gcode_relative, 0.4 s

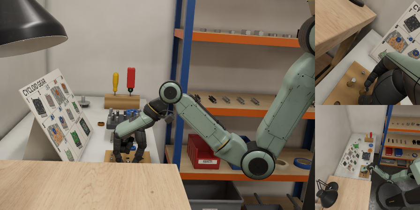R 287 485 42, 0 0 -100, 22 98 0, 11, tips 20 35 149, 20 77 150, 8 52 90, -13 48 80. Base. Camera -630 715 487, 91 -31 -26, -31 -95 7

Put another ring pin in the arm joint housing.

G91 G1 X0.2 Y0.2 Z-0.6 A0.0 B0.0 C0.0 S2.9
M100 (thumb) 0.0 4.8 0.0
M100 (index) 1.3 -6.1 0.1
